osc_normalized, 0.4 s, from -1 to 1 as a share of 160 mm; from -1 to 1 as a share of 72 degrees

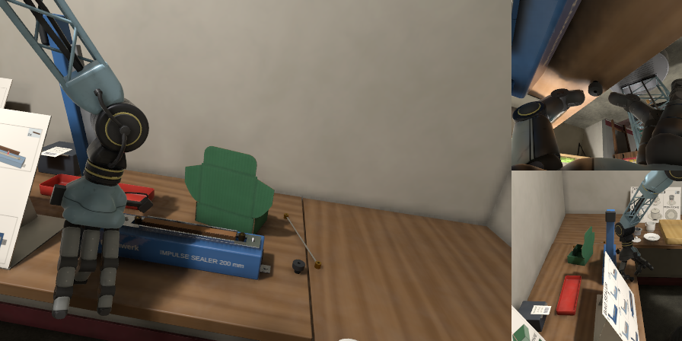R 521 120 32, -25 16 -95, -54 -84 0, 38, tips 0 -32 158, 30 124 158, 0 29 160, -30 124 158. Camera 201 -344 437, 87 36 -34, 43 -90 12

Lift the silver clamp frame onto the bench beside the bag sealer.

[0.161, -0.295, 0.387, -0.009, -0.012, -0.031, 0.33, 0.000, -0.022, 0.020, 0.000, 0.000, 0.000, 0.000, 0.024, 0.019, 0.000, 0.000, 0.000]
